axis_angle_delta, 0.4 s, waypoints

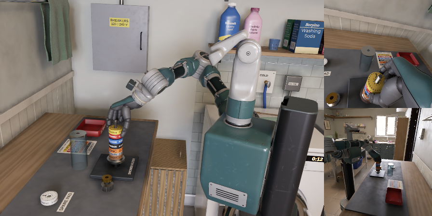R 456 22 159, 2 33 -94, 100 -10 -1, 27, tips 15 16 125, 15 74 125, 6 43 70, -10 40 62, -21 39 56. Base. Camera -74 754 580, 41 -84 -34, -89 -45 5

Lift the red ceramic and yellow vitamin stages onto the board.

position: 0.1 -0.1 5.7; rotation: 0.14 -0.99 -0.04 0.1; gripper: 1.2; thumb: 0.1 1.5 -0.2; index: 0.2 -1.6 -0.3; middle: 0.0 0.0 -0.4; ring: 0.0 0.0 -0.4; little: 0.0 0.1 -0.3
base: 0.0 0.0 0.0
